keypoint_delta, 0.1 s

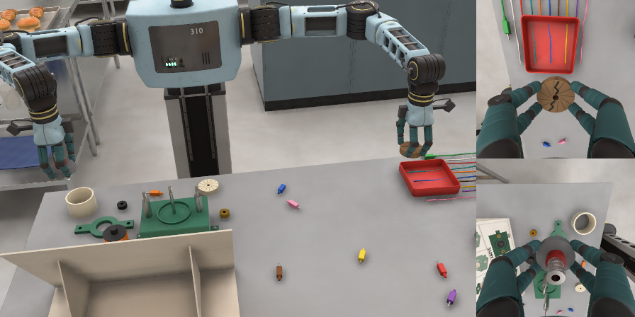R -464 664 962, 0 100 0, -9 0 100, 40, tips 19 -28 131, 19 28 130, -19 28 131, -19 -28 131. L 413 746 1090, -1 100 0, 8 0 -100, 41, tips 19 29 130, 19 -28 130, -19 -28 130, -19 28 130. Base. Camera 885, -3 57 82, 100 6 0

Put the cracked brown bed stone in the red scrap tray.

R500499500499501515502501486t500515496i503478493m503477493r503522493 L557506514502501515505501486t500487497i500520494m500520494r500479494 B500500500
